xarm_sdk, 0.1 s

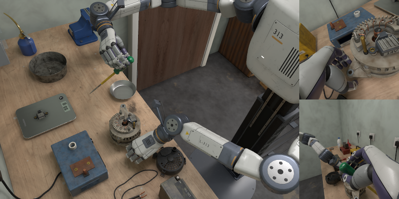R 510 -324 304, -34 70 -63, 65 65 38, 19, tips 16 33 123, 21 67 125, 4 67 125, -13 65 123, -28 64 109. L 579 -115 52, 0 -28 -96, -100 1 0, 44, tips 15 -17 124, 21 -76 125, 4 -76 125, -12 -76 122, -28 -79 109. Base. Camera 833 280 914, -38 -52 -77, -85 53 6
right.set_servo_cartesian([510.0, -324.2, 304.0, 148.7, -42.8, 157.5])
right.set_gripper_position(168)
right.move_thumb(16.1, 33.0, 122.7)
right.move_index(21.3, 67.5, 125.4)
right.move_middle(3.9, 66.5, 124.6)
right.move_ring(-12.8, 65.4, 123.3)
right.move_little(-27.8, 64.1, 109.3)
left.set_servo_cartesian([578.8, -115.1, 51.9, 180.0, -16.2, -90.8])
left.set_gripper_position(392)
left.move_thumb(15.2, -17.0, 124.3)
left.move_index(20.7, -76.5, 125.1)
left.move_middle(4.2, -76.1, 125.0)
left.move_ring(-12.4, -76.5, 122.0)
left.move_little(-27.7, -78.8, 109.2)
base.move(0.0, 0.0, 0.0)

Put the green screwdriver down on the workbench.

right.set_servo_cartesian([505.7, -330.9, 278.2, 153.0, -34.5, 160.3])
right.set_gripper_position(38)
right.move_thumb(16.3, 57.1, 112.7)
right.move_index(20.3, 51.6, 120.7)
right.move_middle(3.7, 58.3, 121.5)
right.move_ring(-12.3, 61.5, 122.3)
left.set_servo_cartesian([578.7, -115.1, 51.9, 180.0, -16.2, -90.8])
left.set_gripper_position(388)
left.move_thumb(15.1, -16.9, 124.3)
left.move_middle(4.1, -76.8, 125.5)
left.move_ring(-12.4, -76.6, 122.0)
left.move_little(-27.6, -79.2, 109.1)
base.move(-0.1, 0.0, 0.0)
